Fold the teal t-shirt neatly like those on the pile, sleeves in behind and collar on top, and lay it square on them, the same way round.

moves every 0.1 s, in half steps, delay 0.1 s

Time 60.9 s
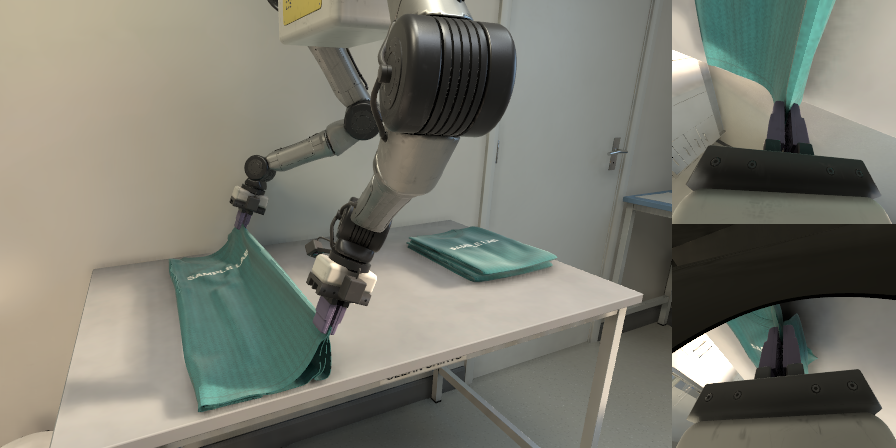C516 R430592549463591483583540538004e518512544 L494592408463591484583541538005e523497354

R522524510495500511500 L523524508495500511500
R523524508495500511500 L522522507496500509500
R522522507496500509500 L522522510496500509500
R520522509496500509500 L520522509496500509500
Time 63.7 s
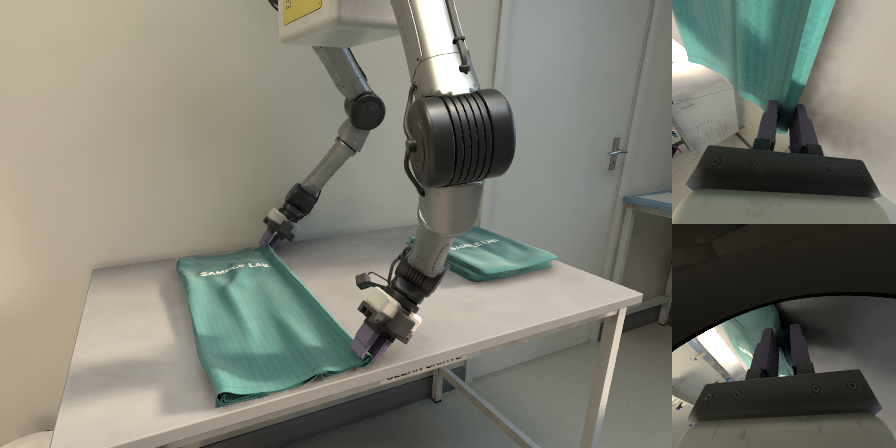C516 R446609557442577474570564532019e519507559 L510609415441577474570564531019e533512374

R500498500 L502498501
R506492502 L506492502
R514484504 L512486503
R521478505 L519480508e506494492
R523476506 L521476512e506494492
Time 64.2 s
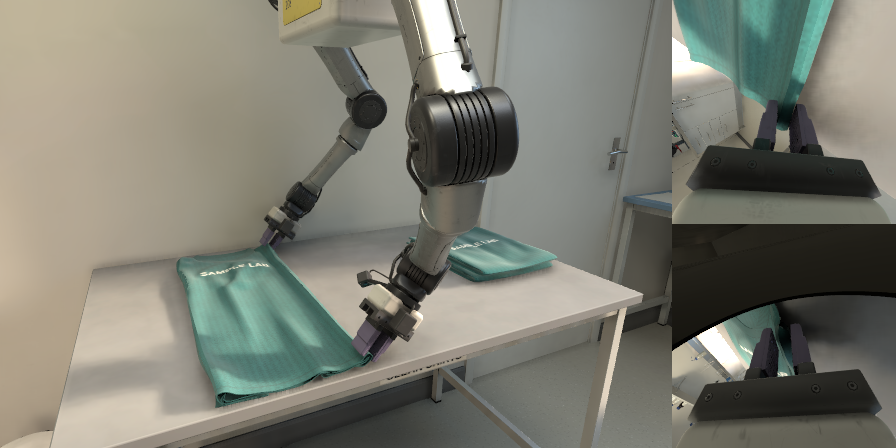C516 R447608557442577474570564532019e521506560 L511608415441577474570564531019e534511373

R522476507 L519474511
R520476506 L520476506
R518478505 L518480505
R512484503 L513484506
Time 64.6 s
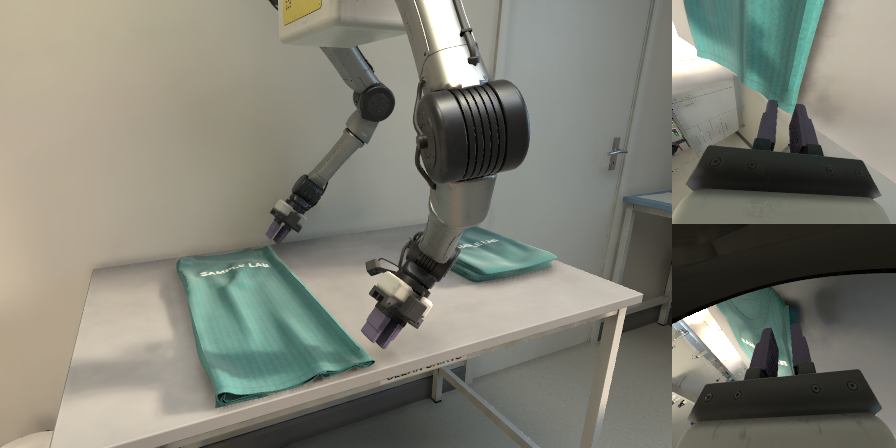C516 R452602558442577474570564532019e526501562 L516602417441577474570564531019e536509371

R506492502
L500498500
hold
hold
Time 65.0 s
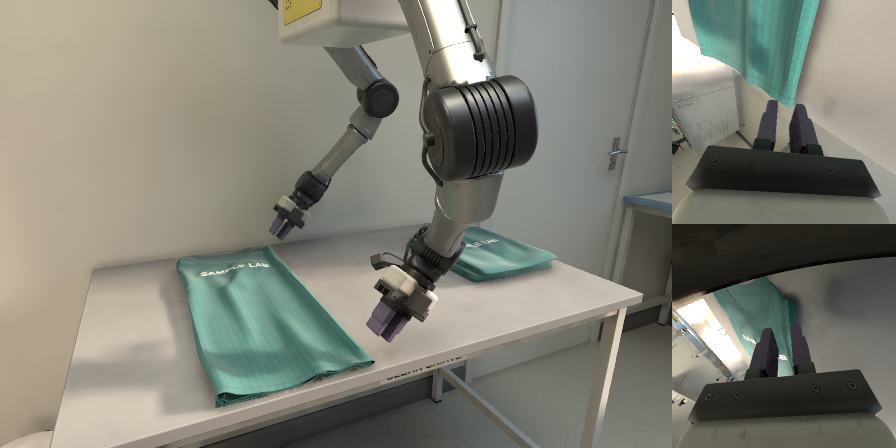C516 R453600559442577474570564532019e528499562 L517600418441577474570564531019e537509371

R503498492500500500540 L498498506502500497540
R506494484499500502540 L496494509502500494540
R507492478499500502540 L493492510503500492540
R510492475501498498540 L492492512503500492540
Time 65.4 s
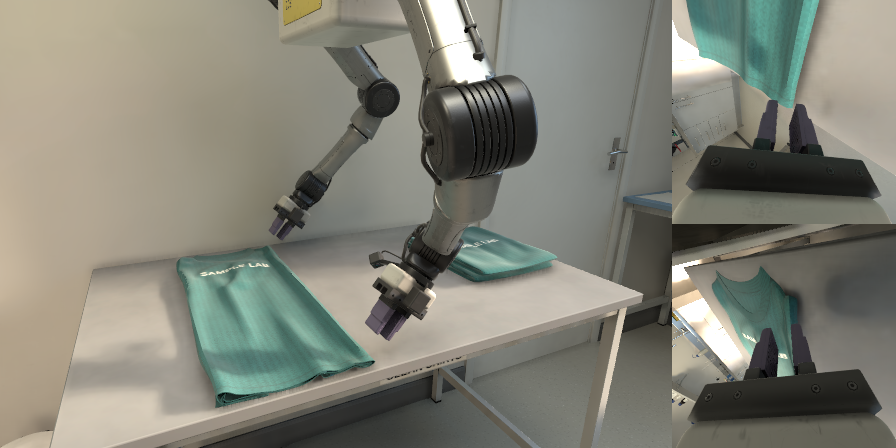C516 R454600557441577473570564531024e529499561 L517600419443578475571562532019e537509371

R509490472507488497540 L492492516504500491540
R509490472512476496538 L491490518504500491540
R512490467513470495500e496482538 L491490518505500489540
R515488464513468495500 L489490517505500489535
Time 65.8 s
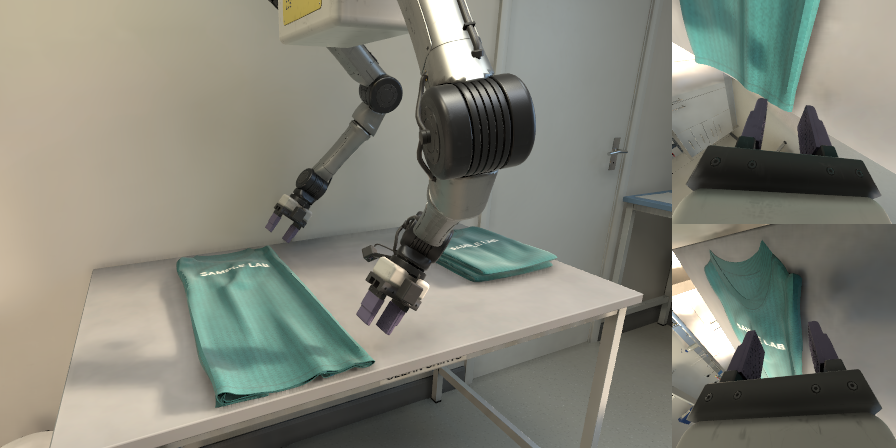C516 R456598551445579472568561540060e530496565 L515598422448582477575557533045e536508369

R514488461515468496500 L489488517505500489500
R516488462516470494500 L491486518506500487500
R516486462514470493500 L488486521506500487500
R515486460514468493500 L487486523506500487500e481502497
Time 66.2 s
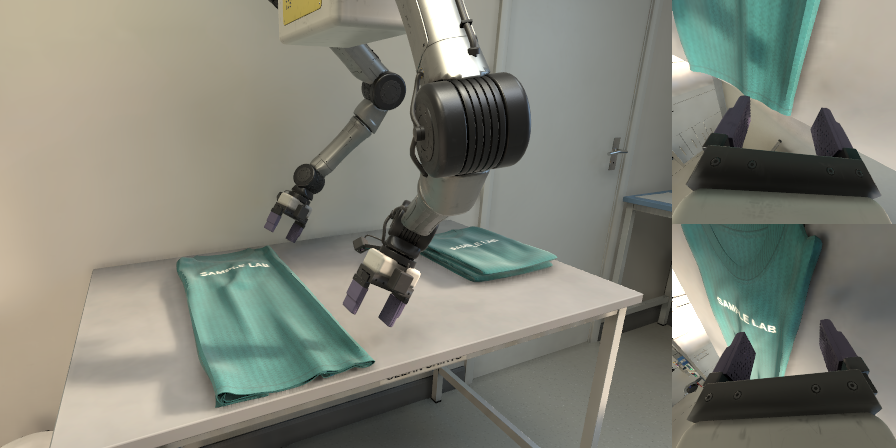C516 R459595544455584470558553562080e533494562 L513595426456588480580548536080e534508368

R515486460516468494500 L486486524507500486500
R516486458513470495500 L488486521506500484500
R517486456513470495500 L488486521506500484500
R516486458513470495500 L488486525507500486500
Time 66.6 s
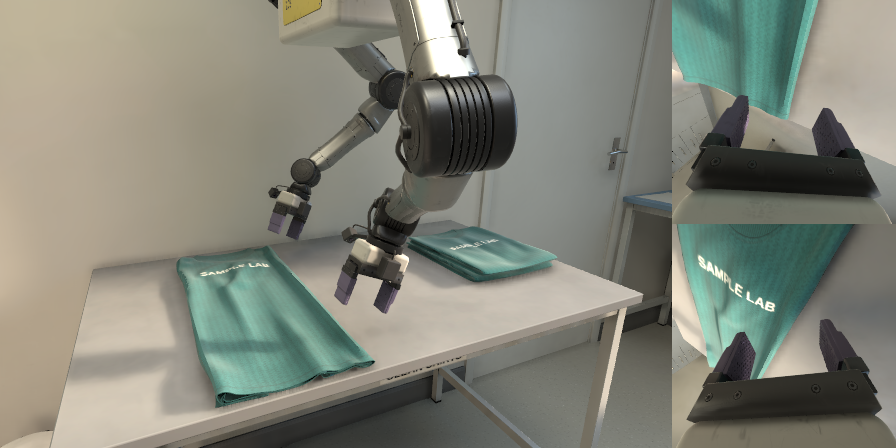C516 R463592535466589470544543579080e537494555 L510592431466593484585538538080e530508368

R516486458514470493500 L487484523507500486500
R516486458516468494500 L487484523506500487500
R515486460515468496500 L487486523506500487500
R515486460513470495500 L488486521507500486500
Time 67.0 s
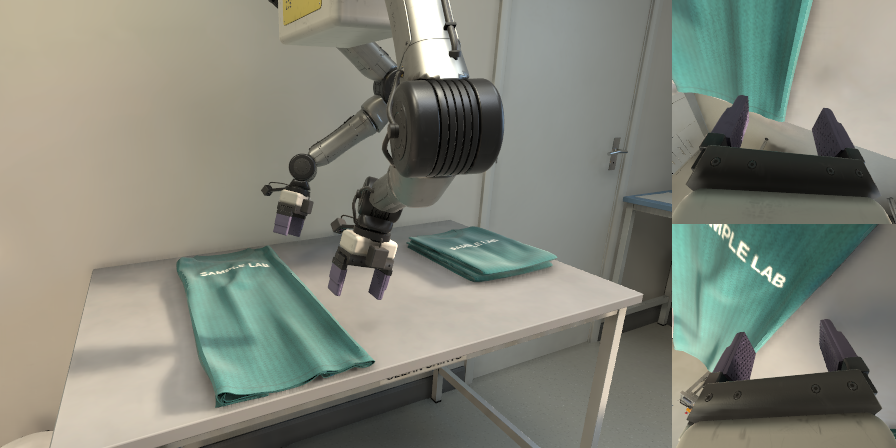C516 R466589526477594474526532591080e539493549 L508589436475596489588527539080e527509368

R516486462514470493500 L488486521504500486500
R513486463514470493500 L489486519504500486500
R513486466515470496500e498502496 L489488519506500487500
R514488468515470496500e492506512 L489488519505500489500
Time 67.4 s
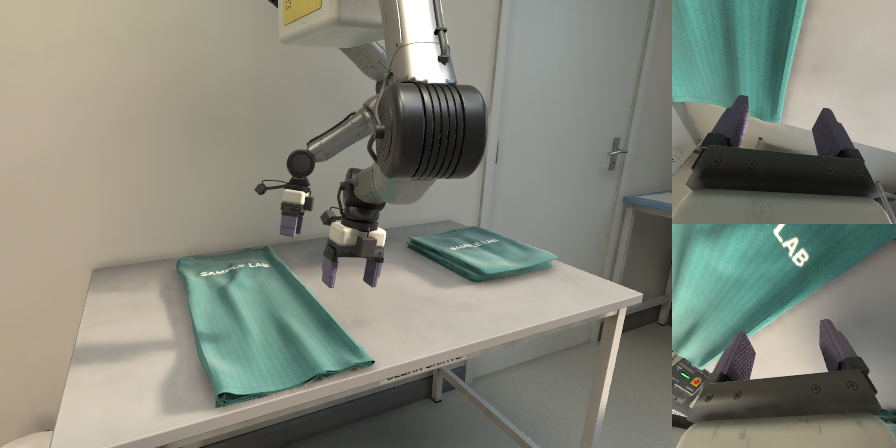C516 R470586518486597480505521598080e540493544 L505586440486599493590516540080e523509368

R513488470514470493500e492508509 L491488518505500489500
R511488473514470493500 L492488516505500489500
R511490473513468495500 L491490513504500491500
R511492476513468495500 L494492516504500491500e481504504
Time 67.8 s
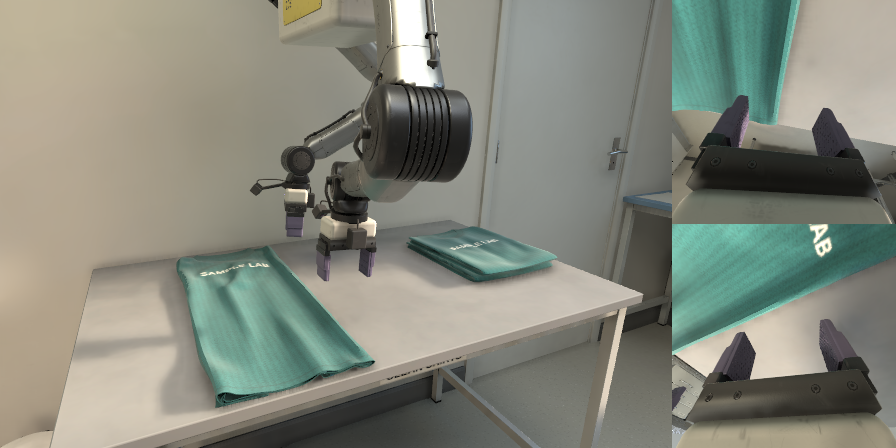C516 R473583511494599489483510598080e539495545 L503583444494600497591507541080e520510369

R508492481514470493500 L494492516504500493500e481502504
R507494483513472495500 L493492510503500495500
R505496489509482497500 L498496503501500496500
hold
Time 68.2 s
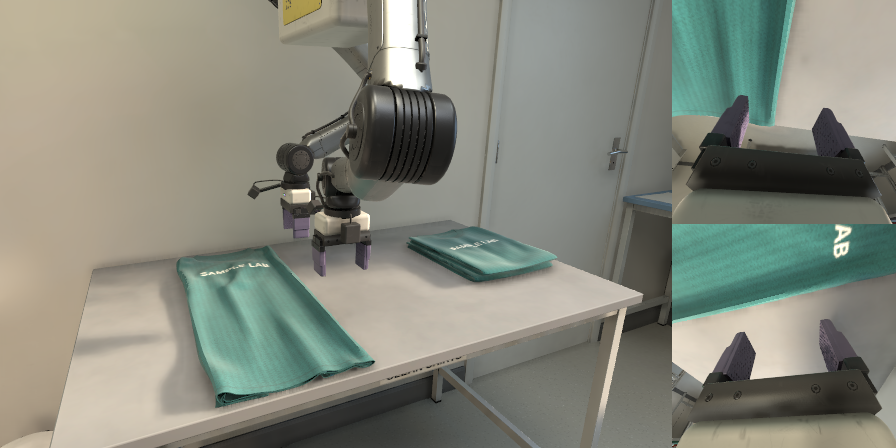C516 R474581507499600498462501592080e537497544 L501581447499600500591501541080e516511370

L500500500
hold
hold
B507500500
B521500500
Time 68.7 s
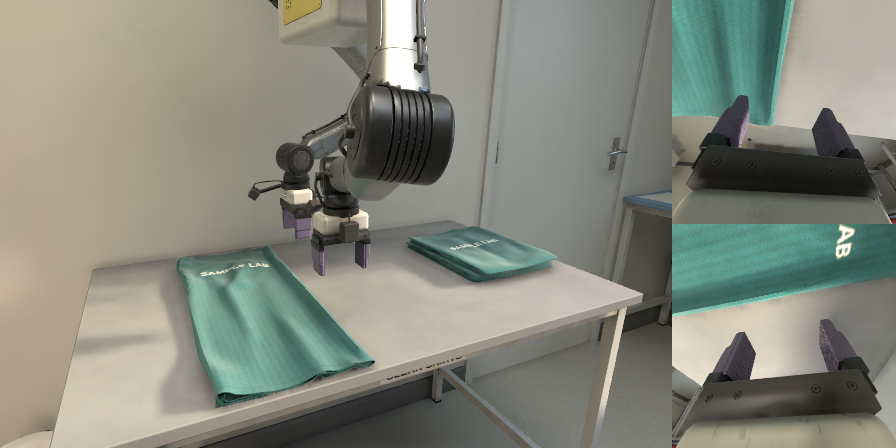C516 R475581506500600500459500591080e537497544 L501581447500600500591500541080e516511370

B536500500
B548500500
B556500500
B560500500
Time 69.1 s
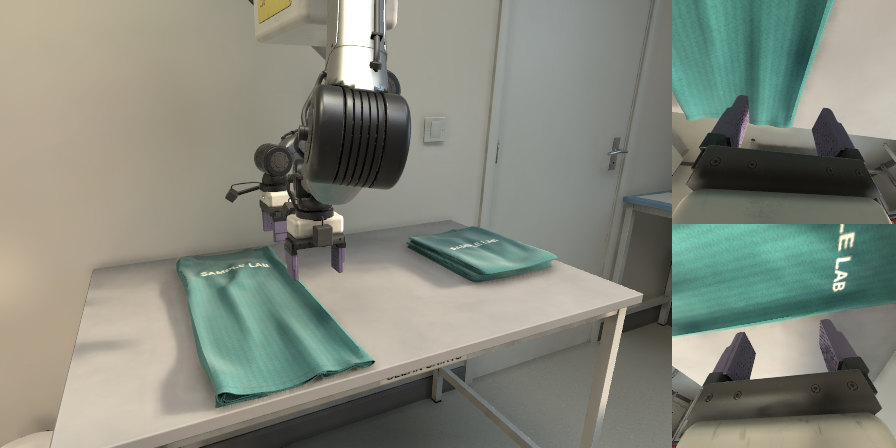C516 R460581500500600500459500591080e525497538 L487581440500600500591500541080e504511365

B560500500
B556500500
B548500499
B537500499
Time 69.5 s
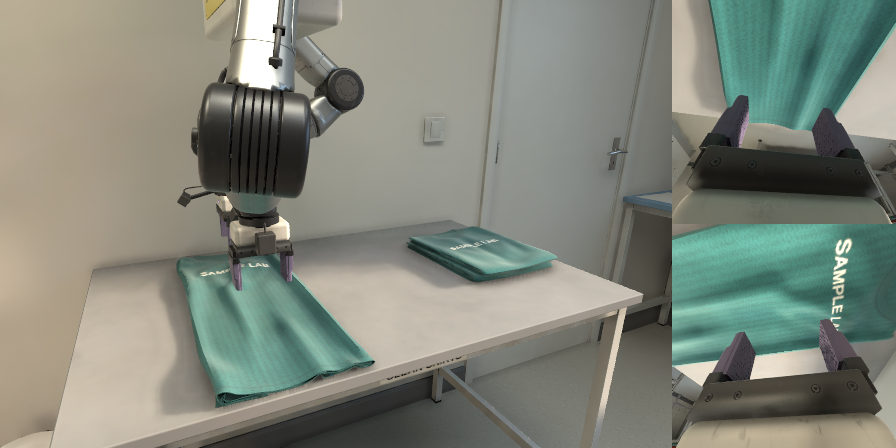C516 R436581489500600500459500591080e501497528 L463581430500600500591500541080e480511354

B524500500
B510500500
B501500497
B499500491
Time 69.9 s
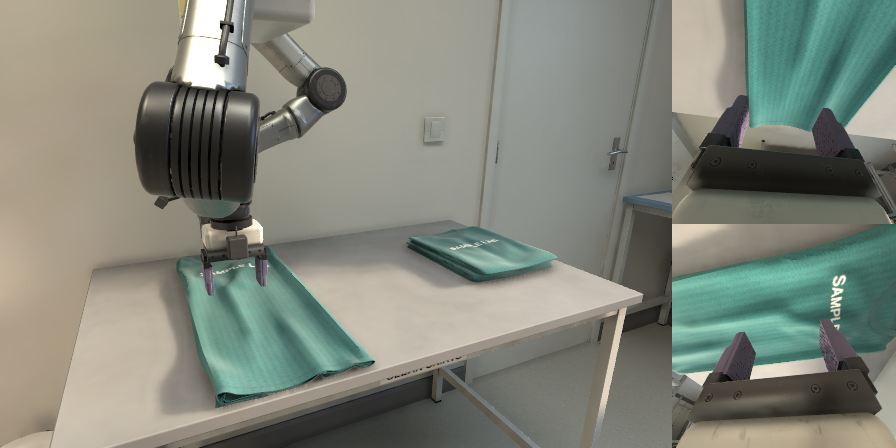C516 R428581486500600500459500591080e491497523 L455581426500600500591500541080e469511349

B499500483
B500500476
B501500469
B501500463
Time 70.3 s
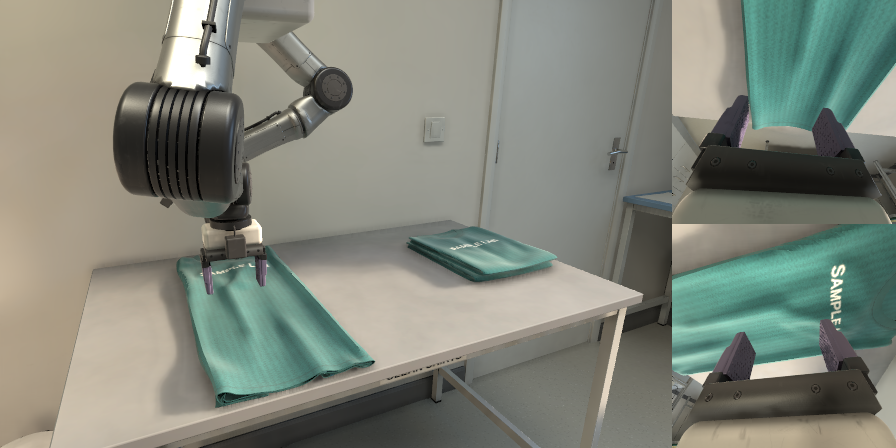C516 R431581487500600500465500593080e494497522 L454581427500600500594500535080e465511349

B500500457
B500500451
B500500445
B500500440
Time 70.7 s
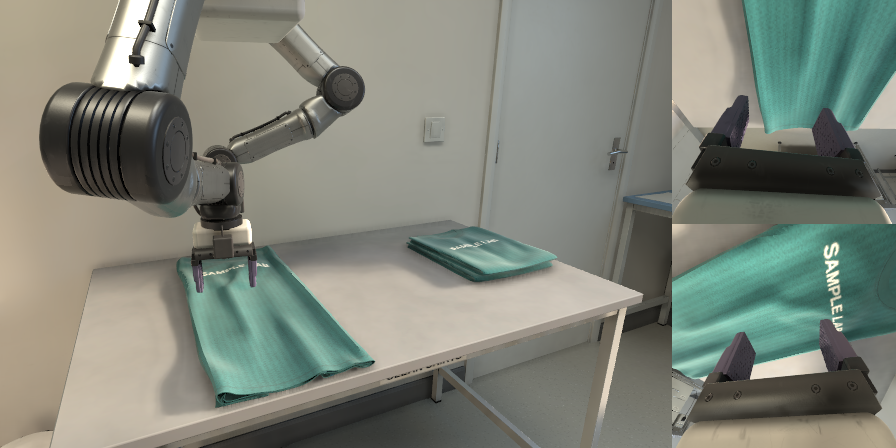C516 R435581491500600500478500597080e502497517 L450581427500600500597500522080e451511349

B500500436
B500500431
B500500427
B500500423
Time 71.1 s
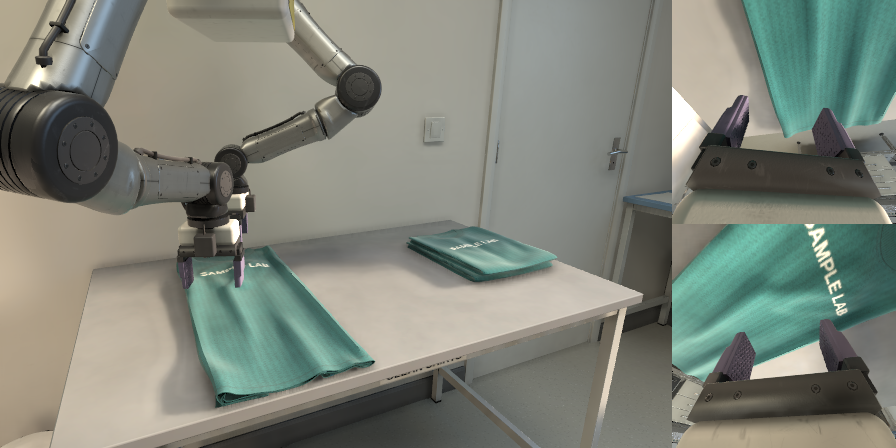C516 R441581495500600500497500600080e512497507 L443581429500600500600500503080e430511352

B500500420
B500500418
B500500416
B500500416
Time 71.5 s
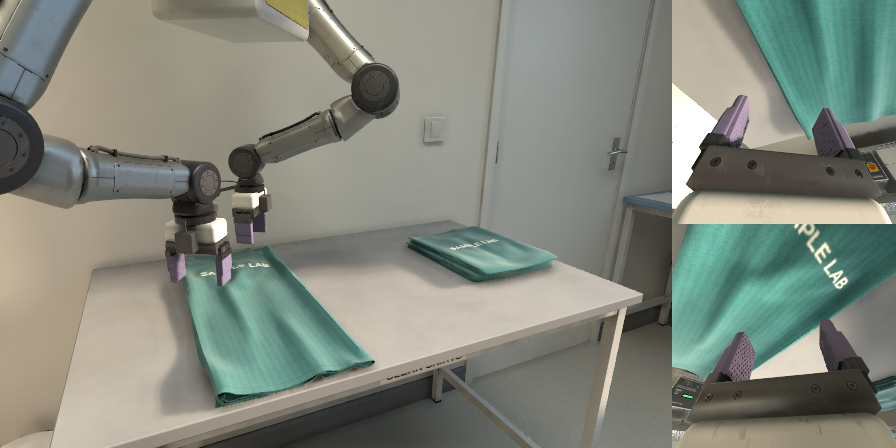C516 R450581497500600500521500598080e521497493 L436581434500600500598500479080e405511362

B500500415
B500500415
B500500414
B500500416
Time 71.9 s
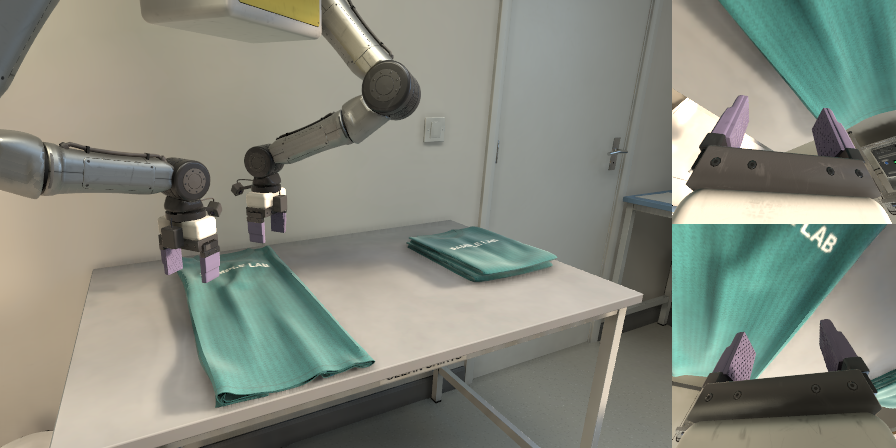C516 R460581498500600500545500589080e527497476 L430581440500600500589500455080e382511378

B500500418
B500500420
B500500422
B500500426
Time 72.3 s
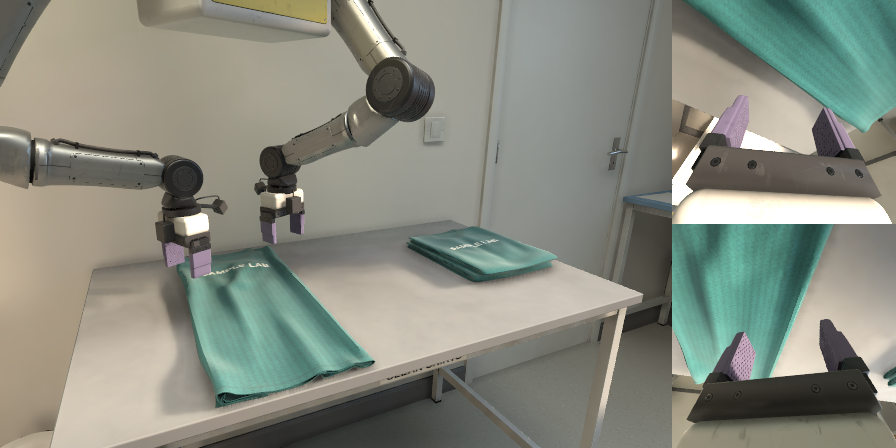C516 R469581496500600500566500576080e529497458 L426581447500600500575500434080e364511399

B500500430
B500500434
B500500439
B500500444
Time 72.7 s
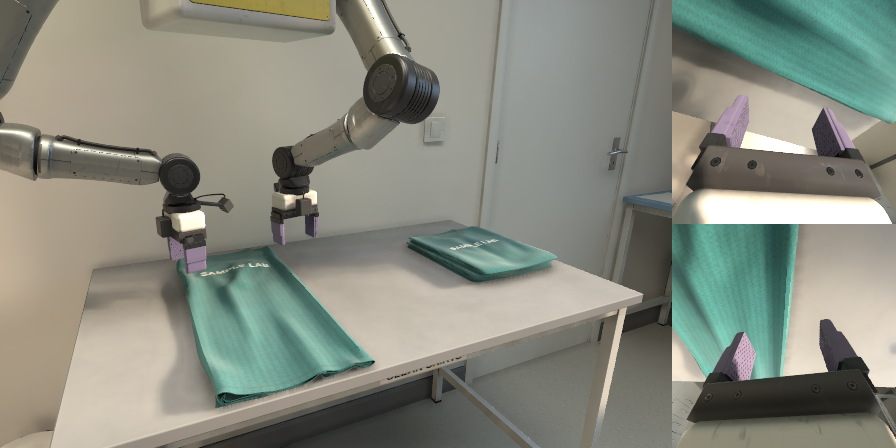C516 R476581493500600500580500560080e527497443 L424581454500600500560500420080e354511420

B500500450
B500500456
B500500462
B500500468
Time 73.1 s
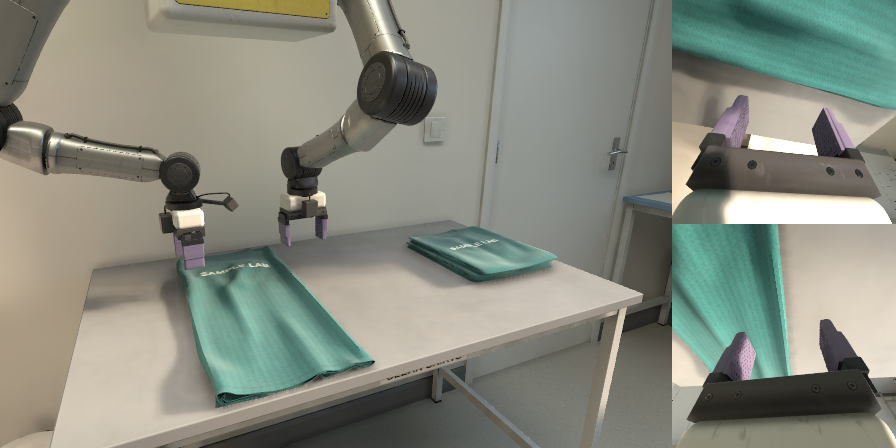C516 R481581490500600500588500548080e524497432 L424581459500600500548500412080e349511436

B500500474
B500500481
B500500489
hold
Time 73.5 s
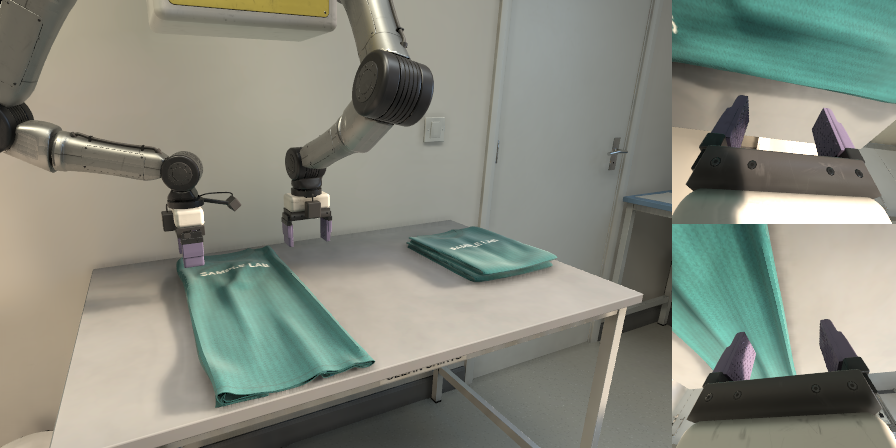C516 R483581488500600500591500542080e521497427 L424581461500600500542500409080e347511445

hold
hold
Re520506509
Re555514530
Re579520548
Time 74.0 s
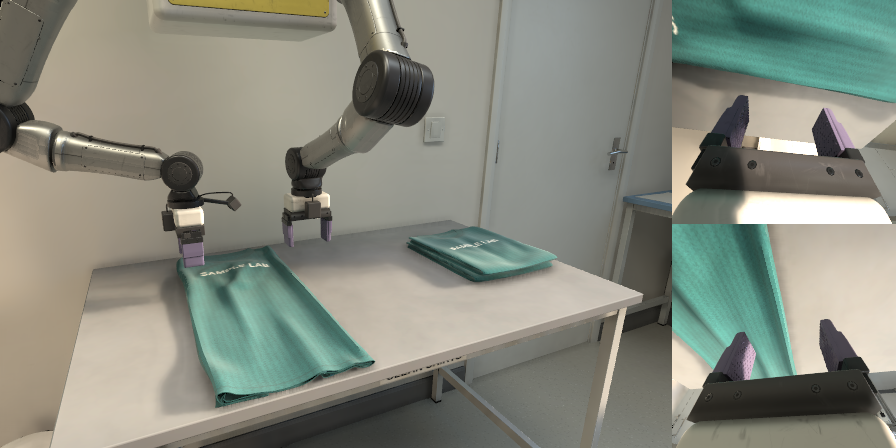C516 R483581488500600500591500542080e522498427 L423581461500600500542500409080e347511446

Re584522559
Re579522565
Re573520571
R499500502e567520576
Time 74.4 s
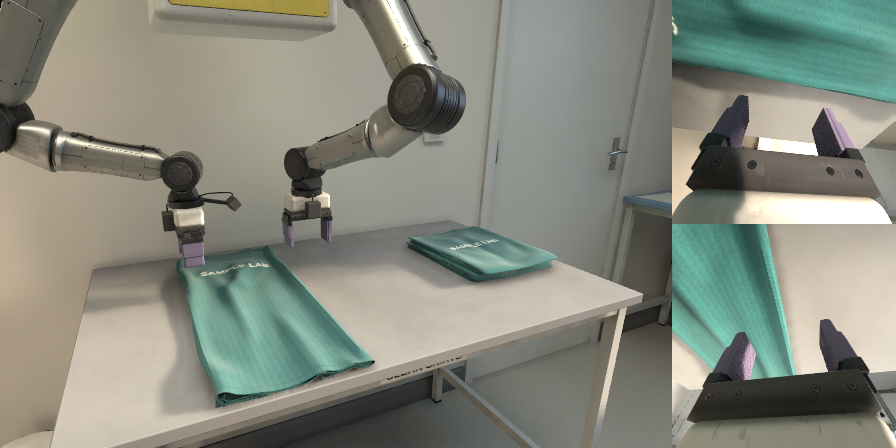C516 R483581488500600500591499542080e539502439 L424581461500600500542500409080e347511446

Re560518579
Re554516582
Re547514584
Re540514587
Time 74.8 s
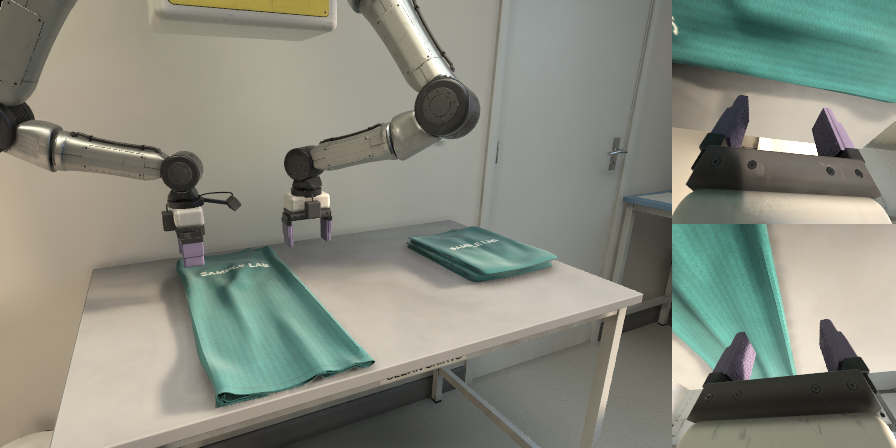C516 R483581488500600500591500542080e552506456 L424581461500600500542500409080e347511446

Re534512590
Re524510579
hold
R501500498
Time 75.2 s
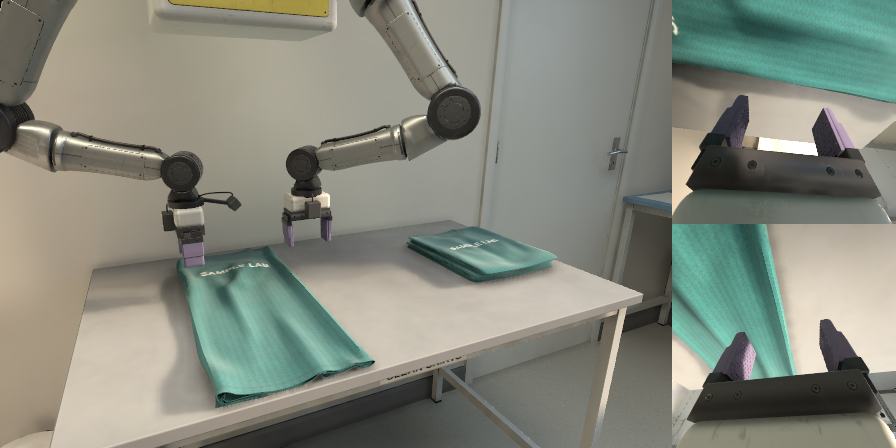C516 R483581488500600500591500542080e559509474 L424581461500600500542500409080e347511446

hold
R500500500
hold
R498502499500496500500 L500502500
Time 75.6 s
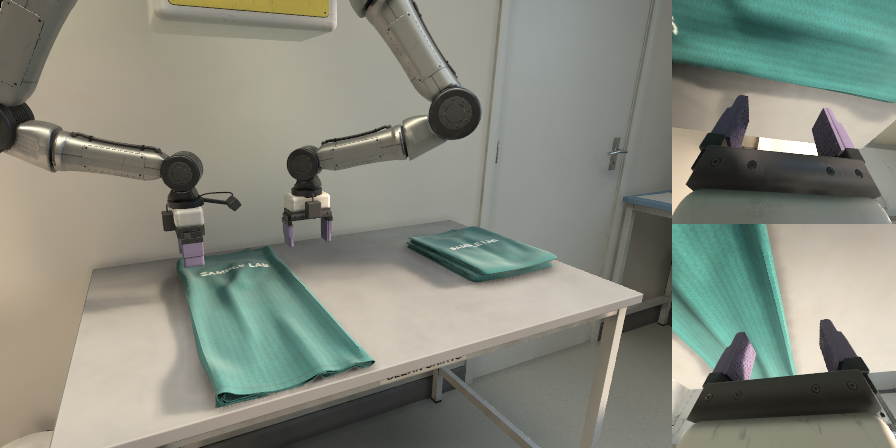C516 R483581488500600500591500542080e559509475 L424581461500600500542500409080e347511446

R498504499500490500500 L500504500
R496506499500486500500 L502506501
R496508499500482500500 L503508502
R495508497500478500500 L504508501
